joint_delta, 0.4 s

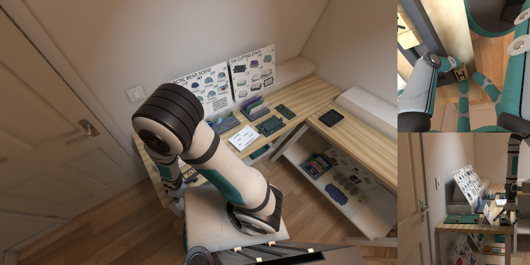R joints -59 36 140 -4 4 -74, 219 260 844, 0 -1 -100, -72 69 -1, 34, tips 0 -25 146, 109 -35 133, 14 20 146, -15 20 146, -110 -36 132. Torso joints 768. Base. Camera 12 180 1703, 56 -8 -82, -13 -99 0

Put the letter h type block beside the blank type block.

R502496502524498479499t500501500i503499496m500500500r501499500l498499498 B500500500
